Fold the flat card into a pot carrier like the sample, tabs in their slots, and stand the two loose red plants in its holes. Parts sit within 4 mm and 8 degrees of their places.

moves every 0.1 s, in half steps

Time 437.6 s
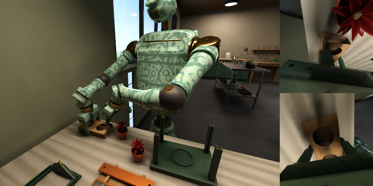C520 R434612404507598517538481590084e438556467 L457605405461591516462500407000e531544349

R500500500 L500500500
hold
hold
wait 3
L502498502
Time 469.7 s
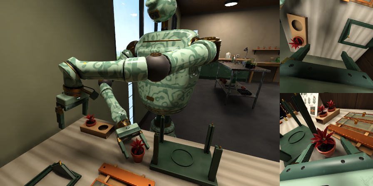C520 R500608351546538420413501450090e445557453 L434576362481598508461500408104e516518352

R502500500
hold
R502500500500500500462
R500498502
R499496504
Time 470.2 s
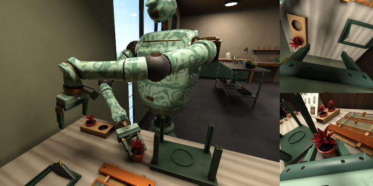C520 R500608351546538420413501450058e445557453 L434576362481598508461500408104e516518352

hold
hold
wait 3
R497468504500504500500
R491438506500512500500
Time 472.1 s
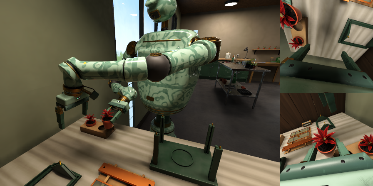C520 R459589387449538423417501555058e453571493 L434576362481598508461500408104e516518352

R442518560500538502500
R462528539500518500500
R482522519502506500500
hold
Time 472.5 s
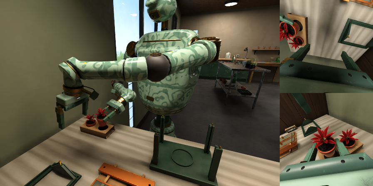C520 R448594398432538437432500573058e456571499 L434576363481598508461500408104e516518352

hold
hold
R500500500
hold
R500502500
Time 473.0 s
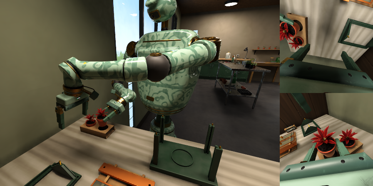C520 R448594398432538437432500573058e457571499 L434576362481598508461500408104e516518352

R502518502
R502536502
R502546502
R502546502
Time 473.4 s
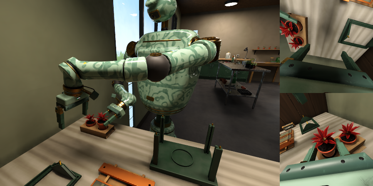C520 R448602398432538437432500573058e457572499 L434576362481598508461500408104e516518352

R502538502
R502526502
R502514500
R502504500
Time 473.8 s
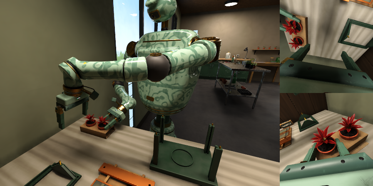C520 R448607398432538437432500573058e458572499 L434576362481598508461500408104e516518352

hold
hold
R500502500
R500504500
hold
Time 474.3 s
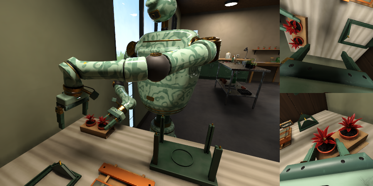C520 R448607398432537437432500573058e458573499 L434576363481598508461500408104e516518352

hold
R500500500500500500500
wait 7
R500500500500500500526
hold
hold
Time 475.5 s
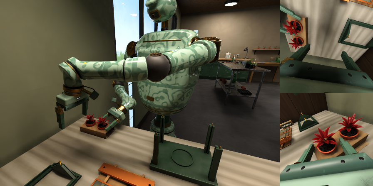C520 R448607398432537437432500573084e458573499 L434576362481598508461500408104e516518352

hold
R507496505
R528486526500500498500
R546474546
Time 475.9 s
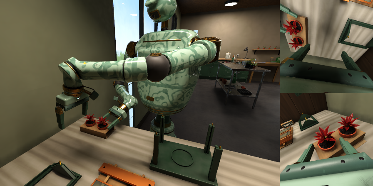C520 R450606400432538437432500573084e459573501 L434576362481598508461500408104e516518352

R547466560
R537464570
R509466581
R486470583
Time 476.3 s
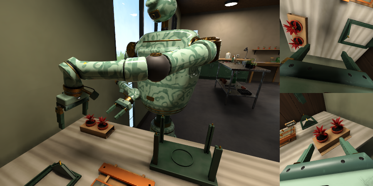C520 R457598417433538437431500573084e461569514 L434576362481598508461500408104e516518352

R484482552
hold
R500498500
hold
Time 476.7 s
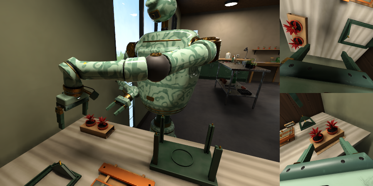C520 R456596421433538437432500573084e459565519 L434576362481598508461500408104e516518352

R500500502
hold
hold
hold
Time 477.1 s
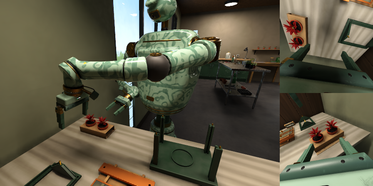C520 R456596422432538437432500573084e459565520 L434576362481598508461500408104e516518352

hold
hold
hold
hold
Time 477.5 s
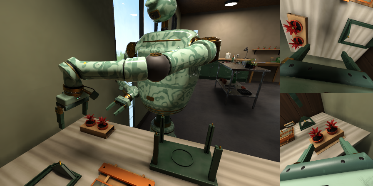C520 R456597422432538437432500573084e459565520 L434576362481598508461500408104e516518352

hold
hold
hold
hold
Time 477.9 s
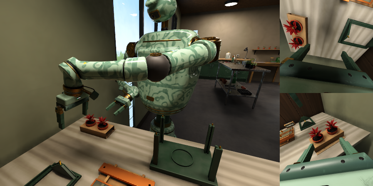C520 R456597422432538437432500573084e459565520 L434576362481598508461500408104e516518352

done
